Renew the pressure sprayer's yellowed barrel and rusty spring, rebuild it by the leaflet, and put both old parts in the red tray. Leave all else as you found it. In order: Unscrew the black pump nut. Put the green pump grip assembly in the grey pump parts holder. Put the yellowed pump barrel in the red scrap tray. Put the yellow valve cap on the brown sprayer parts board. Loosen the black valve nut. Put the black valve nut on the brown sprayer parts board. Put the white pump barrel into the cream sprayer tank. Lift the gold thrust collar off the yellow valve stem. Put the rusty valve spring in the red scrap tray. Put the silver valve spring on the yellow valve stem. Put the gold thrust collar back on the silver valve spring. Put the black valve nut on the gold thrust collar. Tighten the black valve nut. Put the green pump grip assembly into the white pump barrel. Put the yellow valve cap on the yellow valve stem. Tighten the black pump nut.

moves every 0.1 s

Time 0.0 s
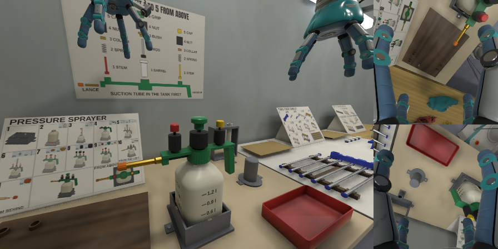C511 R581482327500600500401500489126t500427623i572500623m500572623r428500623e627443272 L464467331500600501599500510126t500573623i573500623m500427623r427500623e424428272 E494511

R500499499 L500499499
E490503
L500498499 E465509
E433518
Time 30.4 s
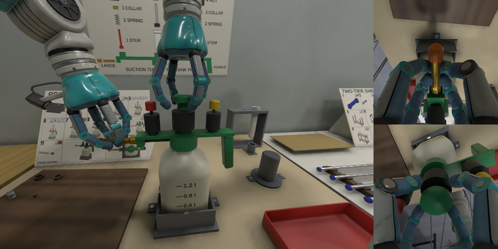C519 R501508312500600500542500409051t500468623i532500622m500532623r468500623e570442334 L468527308526597502425519564013t500513622i512500623m500487623r486500623e430444246 E462520

R501499499501558500500e499492497 Lt499485491i481501488m495521487r522501487
R501498499501557500500 Lt499485491i481501488m495521487r522501487
R501498499500557500500 Lt499485491i481501488m495521487r522501487
R501500499500554500500e499494497 Lt499485491i481501488m495521487r522501487
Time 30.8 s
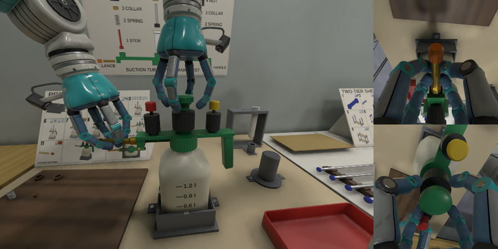C519 R501508312499600500459500409051t500468623i532500622m500532623r468500623e570440333 L468528308526597502425519564013t500513622i512500623m500487623r486500623e430444246 E462520

R501506499500541499500 Lt499485491i481501488m495521487r522501487
R501511498500525499500 Lt499485491i481501488m495521487r522501487
R501509499500512500500 Lt499485491i481501488m495521487r522501487
Lt499485491i481501488m494521487r522501487
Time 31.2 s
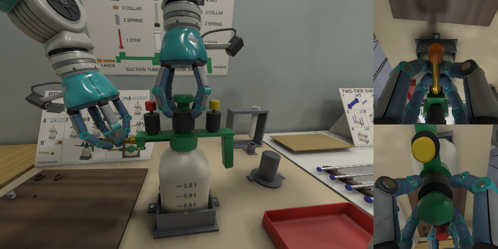C519 R501512312500600500425500433051t500468623i532500622m500532623r468500623e569439333 L468527308526597502425519564013t500513622i512500623m500487623r486500623e430444246 E462520

Lt499485491i481501488m494521487r522501487
Lt499485491i481501488m494521487r522501487
Lt499485491i481501488m494521487r522501487
Lt499485491i481501488m494521487r522501487
Rt500504500i496500500m500496500r504500500 Lt499485491i481501488m494521487r522501487
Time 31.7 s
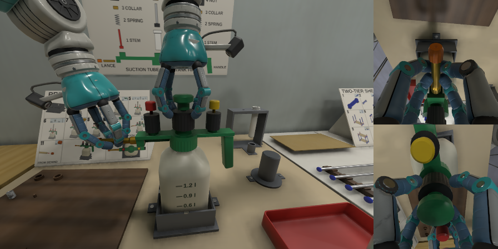C519 R501512312500600500425500434051t500468623i532500622m500532623r468500623e569439333 L468527308526597502425519564013t500513622i512500623m500487623r486500623e430444246 E462520

R501499499500499500500 Lt499485491i481501488m494521487r522501487
R501499499500495500500t500504500r504500500 Lt499485491i481501488m494521487r522501487
R501499499500490500500t500504500i496500500m500496500r504500500 Lt499485491i481501488m494521487r522501487
R501498499500478500500t500504500r504500500 Lt499485491i481501488m494521487r522501487
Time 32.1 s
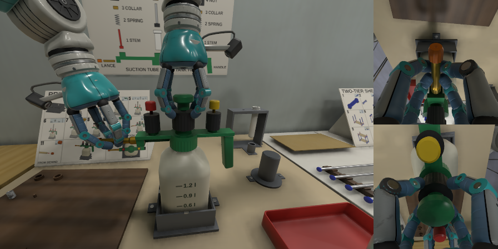C519 R501512312500600500433500426042t500472623i528500623m500528623r472500623e569440333 L468527308526597502425519564013t500513622i512500623m500487623r486500623e430444246 E462520

R501498499500461501500t500499500i496500500m500501500r499500500e500504501 Lt499485491i481501488m494521487r522501487
R501499498500450501500t500505498i493500498m500493498r508500497 Lt499485491i481501488m494521487r522501487
R500499498500446501500t500511496i485500495m500483494r517500494 Lt499485491i481501488m494521487r522501487
R500498499500444500500t500517493i479500490m500477490r524500489 Lt499485491i481501488m494521487r522501487
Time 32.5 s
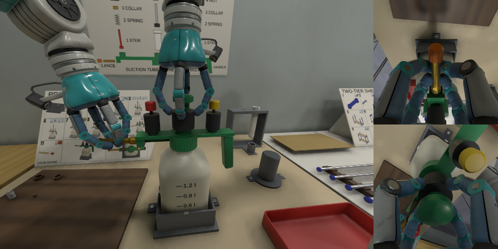C519 R501512312500600500489500401040t500473623i526500623m500526622r473500623e569442334 L468527308526597502425519564013t500513622i512500623m500487623r486500623e430444246 E462520

R500498499500444500500m500479491r523500490e500504502 Lt499485491i481501488m494521487r522501487
R501499499500444501500 Lt499485491i481501488m494521487r522501487
R501498499500445501500r521500491 Lt499485491i481501488m494521487r522501487
R501498499500445500500 Lt499485491i481501488m494521487r522501487
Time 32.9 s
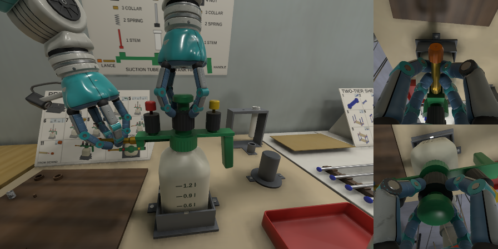C519 R501512312500600500573500431039t500474622i526500622m500526622r474500622e570445335 L468527308526597502425519564013t500513622i512500623m500487623r486500623e430444246 E462520

R500499498500444500500e499505502 Lt499485491i481501488m494521487r522501487
R500499498500444501500 Lt499485491i481501488m494521487r522501487
R501498498500444501500 Lt499485491i481501488m494521487r522501487
R501498499500445500500 Lt499485491i481501488m494521487r522501487
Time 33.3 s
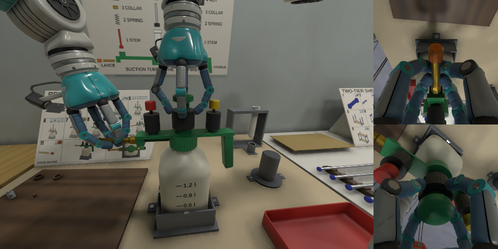C519 R501512312500600500600500506039t500474622i526500622m500526622r474500622e570447335 L468527308526597502425519564013t500513622i512500623m500487623r486500623e430444246 E462520

R500499498500445500500e499504502 Lt499485491i481501488m494521487r522501487
R500499498499445500500 Lt499485491i481501488m494521487r522501487
R501499498499444501500 Lt499485491i481501488m494521487r522501487
R501499498500445501500 Lt499485491i481501488m494521487r522501487
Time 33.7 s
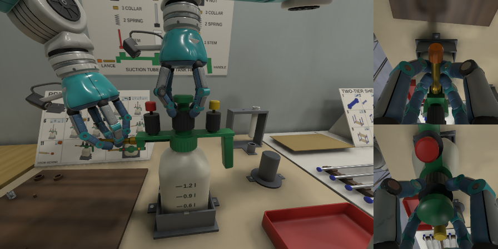C519 R501512312500600500571500570039t500474622i526500622m500526622r474500622e569450336 L468528308526597502425519564013t500513622i512500623m500487623r486500623e430444246 E462520

R501499498500445501500e500504501 Lt499485491i481501488m494521487r522501487
R501499498500445500500 Lt499485491i481501488m494521487r522501487
R501499499500445500500 Lt499485491i481501488m494521487r522501487
R501499499499444500500 Lt499485491i481501488m494521487r522501487
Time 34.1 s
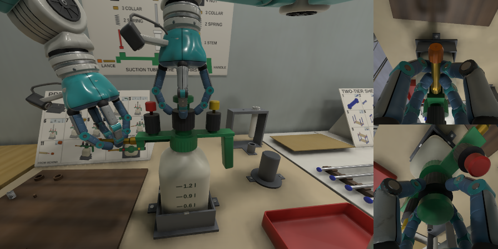C519 R501512312500600500488500599039t500474622i526500622m500526622r474500622e569452337 L468528308526597502425519564013t500513622i512500623m500487623r486500623e430444246 E462520

R501499499499444500500e500505501 Lt499485491i482501488m494521487r522501487
R501499498500445500500 Lt499485491i482501488m494521487r522501487
R501499498500445500500 Lt498485491i482501488m494521487r522501487
R501499499500444500500 Lt498485491i482501488m494521487r522501487
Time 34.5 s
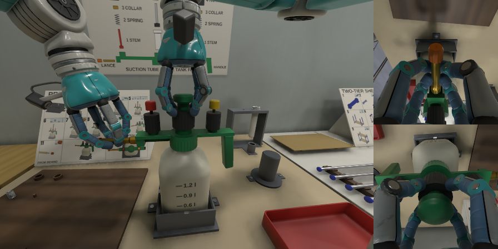C519 R501511312500600500426500567039t500474622i526500622m500526622r474500622e569454338 L468527308526597502425519564013t500513622i512500622m500487623r486500623e430444246 E462520

R501499499499444501500e499504500 Lt498485491i482501488m494521487r522501487
R501499499499457500500 Lt498485491i482501488m494521487r522501487
R501499499500479500500 Lt498485491m494521487r522501487
R501499499500494500500 Lt498485491m494521487r522501487
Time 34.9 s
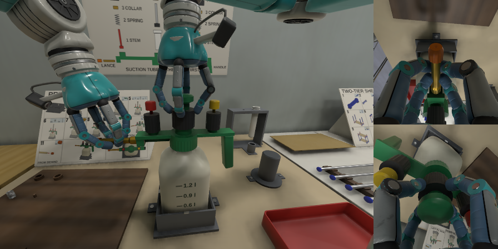C519 R501511312500600500401500513039t500474622i526500622m500526622r474500622e569456338 L468527308526597502425519564012t500513622i512500622m500487623r486500623e430444246 E462520

Lt498485491m494521487r522501487
Lt498485491m494521487r522501487
R501499499500501500500t500508497i489500496m500489496r511500496 Lt498485491i482501489m494521487r522501487
R501498499500503500500t500501500i499500500m500499500r501500500 Lt498485491i482501489m494521487r522501487
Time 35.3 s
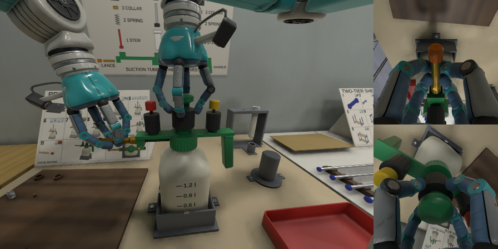C519 R501511312500600500401500514040t500473623i526500622m500526622r473500623e570456338 L468527308526597502425519564012t500513622i512500622m500487623r486500623e430444246 E462520

R501494499500508500500t500499500i501500500m500501500r499500500 Lt498485491i482501489m494521487r522501487
R501487499500516500500t500498500i502500500m500502500r498500500 Lt498485491i482501489m494521487r522501487
R500486499501529500500t500497500i503500500m500502500r497500500 Lt498485491i482501489m494521487r522501487
R500492499501544500500m500503500 Lt498485491i482501489m494521487r522501487
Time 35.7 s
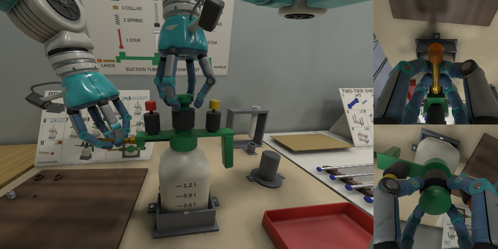C519 R501508312500600501411500545045t500470623i529500622m500529623r470500623e570453337 L468527308526597502425519564013t500513622i512500622m500487623r486500623e430444246 E462520

R501497499500554500500t500497500i503500500m500503500r497500500e500493498 Lt498485491i482501489m493521487r522501487
R501498499500557500500m500503500 Lt498485491i482501489m493521487r522501487
R501498499500557500500i502500500 Lt498485491i482501489m493521487r522501487
R501499499500558500500e501493498 Lt498485491i482501489m493521487r522501487
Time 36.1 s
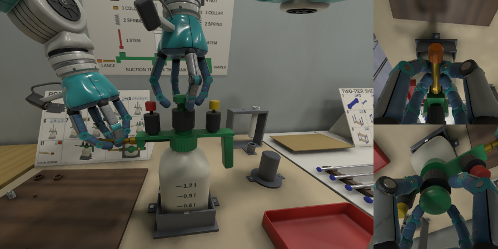C519 R501508312500600500474500597050t500468623i531500623m500532623r468500623e570451337 L468528308526597502425519564012t500513622i512500622m500487623r486500623e430444246 E462520

R501499499500558500500 Lt498485491i482501489m493521487r522501487
R501499498500557500500 Lt498485491i482501489m493521487r522501487
R501499499500557499500e499491497 Lt498485491i482501489m493521487r522501487
R501498499500557499500 Lt498485491i482501489m493521487r522501487
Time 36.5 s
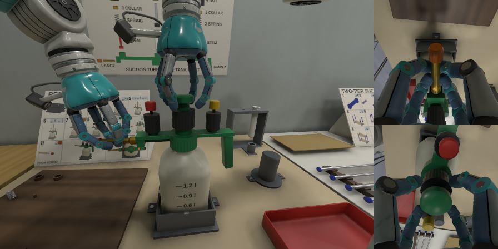C519 R501508312501600499555500583051t500468623i532500623m500532623r468500623e570448336 L468527308526597502425519564012t500513622i512500622m500487623r486500623e430444246 E462520

R501498499501558500500 Lt498485491i482501489m493521487r522501487
R501499499501557500500 Lt498485491i482501489m493521487r522501487
R501498499500558500500 Lt498485491i482501489m493521487r522501487
R501498499500558500500e500492497 Lt498485491i482501489m493521487r522501487
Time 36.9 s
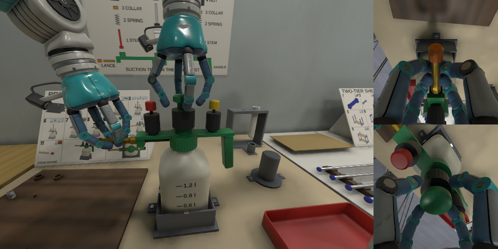C519 R501508312500600499599500513051t500468623i532500623m500532623r468500623e570445335 L468527308526597502425519564012t500513622i512500622m500487623r486500623e430444246 E462520

R501499499500557500500 Lt498485491i482501489m493521487r522501487
R501499498501557500500 Lt498485491i482501489m493521487r522501487
R501499499500558499500e499492497 Lt498485491i482501489m493521487r522501487
R501498499500558499500 Lt498485491i482501489m493521487r522501487
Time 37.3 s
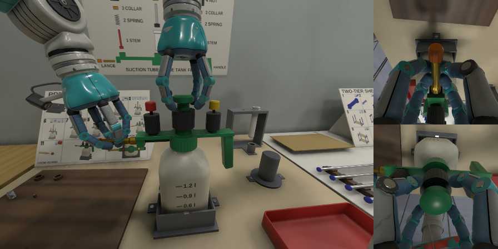C519 R501508312500600499575500434051t500468623i532500623m500532623r468500623e570442334 L468528308526597502425519564013t500513622i512500622m500487623r486500623e430444246 E462520

R501498499500558500500 Lt498485491i482501489m493521487r522501487
R501499498501557500500 Lt498485491i482501489m493521487r522501487
R501499499501558499500e498491496 Lt498485491i482501489m493521487r522501487
R500498499500558499500 Lt498485491i482501489m493521487r522501487
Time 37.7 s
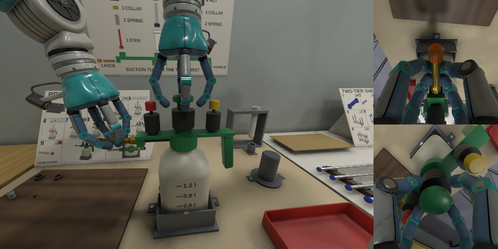C519 R501508312500600500500500400051t500468623i532500623m500532623r468500623e570439332 L468527308526597502425519564012t500513622i512500622m500487623r486500623e430444246 E462520

R501498499500557500500 Lt498485491i483501489m493521487r522501487
R501498499500557500500 Lt498485491i483501489m493521487r522501487
R501503499500549500500e498493497 Lt498485491i483501489m493521487r522501487
R501510499500533500500 Lt498485491i483501489m493521487r522501487
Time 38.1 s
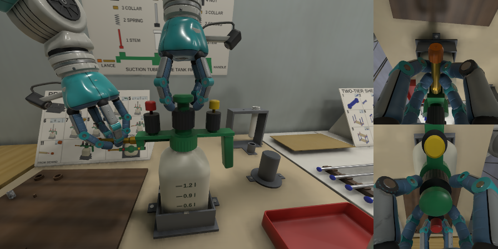C519 R501509312500600500432500427051t500468623i532500623m500532623r468500623e569436331 L468527308526597502425519564013t500513622i512500622m500487623r486500623e430444246 E462520

R501511498500518500500 Lt498485491i483501489m493521487r522501487
R501506499500507500500 Lt498485491i483501489m493521487r522501487
Lt498485491i483501489m493521487r522501487
Lt498485491i483501489m493521487r522501487
Lt498485491i483501489m493521487r522501487
Lt498485491i483501489m493521487r522501487
Rt500503500i497500500m500497500r503500500 Lt498485491i483501490m493521487r522501487
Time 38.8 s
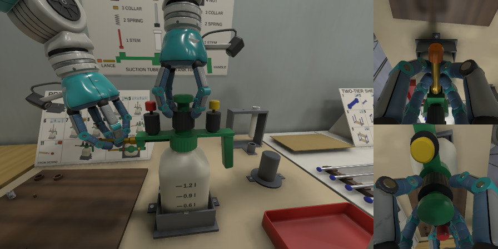C519 R501512312500600500424500435050t500468623i532500623m500532623r468500623e568436331 L468527308526597502425519564012t500513622i512500622m500487623r486500623e430444246 E462520

R501498499500499500500t500504500i496500500m500496500r504500500 Lt498485491i483501490m493521487r522501487
R501499499500497500500t500504500m500496500r504500500 Lt498485491i483501490m493521487r522501487
R501499499500493500500t500504500i496500500m500496500r504500500 Lt498485491i483501490m493521487r522501487
R501498498500486500500t500499500m500496500r499500500 Lt498485491i483501490m493521487r522501487
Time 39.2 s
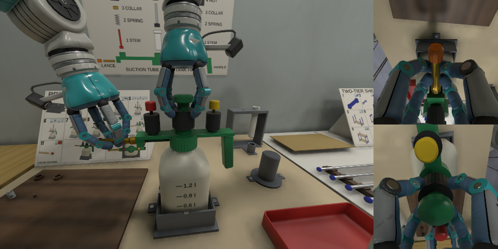C519 R501512312500600500428500431044t500472623i529500623m500529623r471500623e568437331 L468527308526597502425519564013t500513622i512500622m500487623r486500623e430444246 E462520

R501498498500470500500t500503499i496500499m500495499r505500499 Lt498485491i483501490m493521487r522501487
R500499499500454501500t500510497i488500496m500487495r514500495 Lt498485491i483501490m493521487r522501487
R500499500500446501500t500516494i481500492m500481492r523500491 Lt498485491i483501490m493521487r522501487
R501498499500445501500t500516493i480500491m500480491r522500490e500505502 Lt498485491i483501490m493521487r522501487
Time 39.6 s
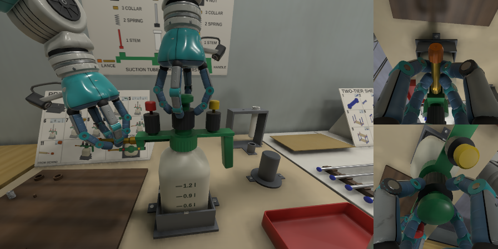C519 R501512312500600500489500401039t500473623i526500622m500526622r473500622e569440333 L468527308526597502425519564013t500513622i513500622m500487623r486500623e429444246 E462520

R501498499500445501500 Lt498485491i483501490m493521487r522501487
R501499499500445501500t500515494 Lt498485491i483501490m493521487r522501487
R501499499500444501500m500480491 Lt498485491i483501490m493521487r522501487
R500499498500445500500e499505502 Lt498485491i483501490m493521487r522501487
